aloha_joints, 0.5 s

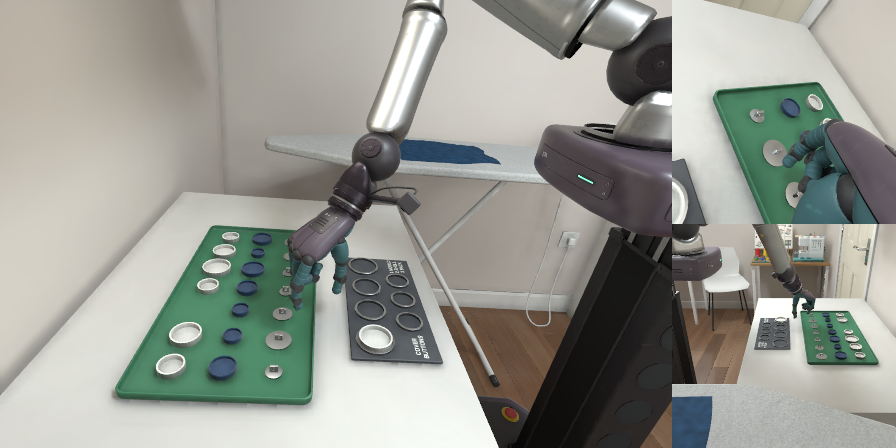R joints 34 70 37 110 4 -11 -68, 501 81 64, -2 3 -100, 76 64 0, 40, tips 15 9 124, 15 84 125, 6 44 74, -10 41 63, -22 40 58. Torso joints 782. Camera 492 576 433, -2 -90 -44, -100 -2 8
[0.600, 1.220, 0.651, 1.914, 0.070, -0.196, -1.192, 0.42, 0.015, 0.009, 0.124, 0.015, 0.084, 0.125, 0.006, 0.044, 0.074, -0.010, 0.041, 0.063, -0.022, 0.040, 0.058, 0.782]

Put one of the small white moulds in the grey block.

[0.471, 1.259, 0.556, 1.462, 0.118, 0.092, -1.115, 0.41, 0.015, 0.010, 0.124, 0.015, 0.084, 0.125, 0.006, 0.044, 0.073, -0.010, 0.040, 0.066, -0.022, 0.039, 0.059, 0.782]
